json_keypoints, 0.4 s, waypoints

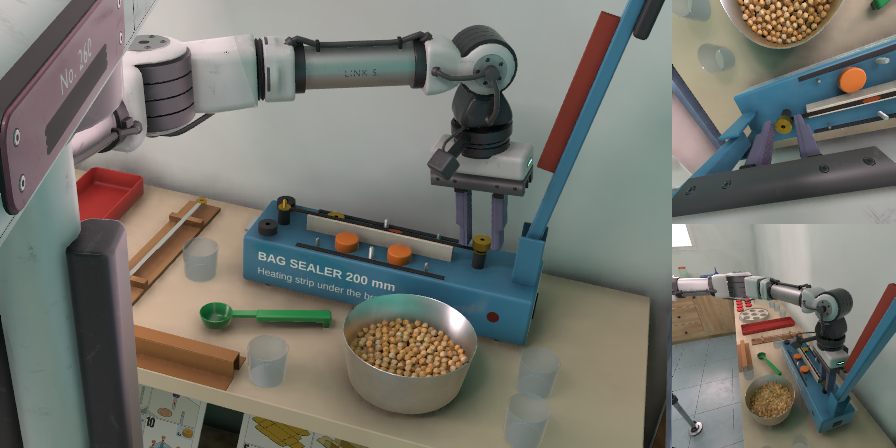R 674 -485 114, -3 -14 -99, 37 92 -14, 29. Base. Camera -300 -310 710, 85 0 -52, 4 -100 7
{"arm": {"points": [677.9, -468.0, 232.3, 665.0, -507.4, 117.0, 683.0, -462.8, 110.0]}, "base": [0.0, 0.0, 0.000]}

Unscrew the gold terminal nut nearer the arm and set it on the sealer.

{"arm": {"points": [677.6, -468.0, 232.3, 669.0, -498.4, 115.6, 679.4, -471.0, 111.4]}, "base": [0.0, 0.1, 0.000]}
